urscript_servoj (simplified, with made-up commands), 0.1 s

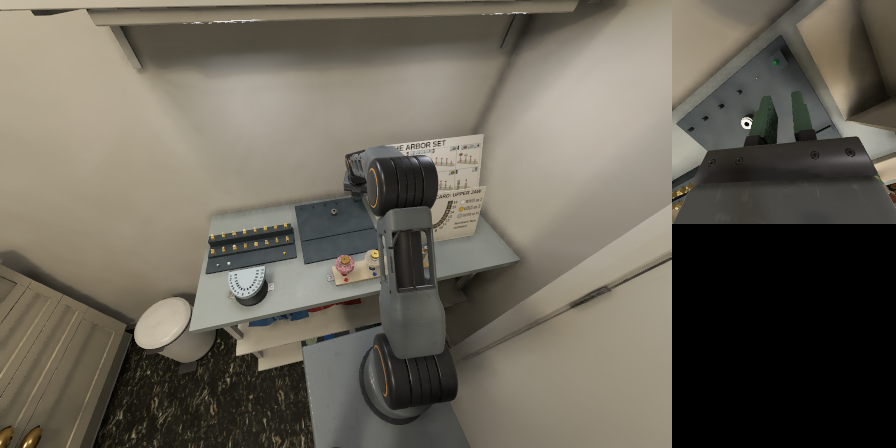R joints 7 38 84 -11 38 26, 643 -95 100, 33 -16 -93, -43 -90 0, 21. Torso joints 488. Base. Camera 16 147 664, 65 -16 -75, -24 -97 0
servoj([0.1244, 0.6667, 1.4729, -0.1942, 0.6548, 0.4493])
rq_move(198)
set_torso([0.488])
set_base([0.000, 0.000, 0.0000])

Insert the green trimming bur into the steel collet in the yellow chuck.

servoj([0.1371, 0.8121, 1.2551, -0.2052, 0.7076, 0.4821])
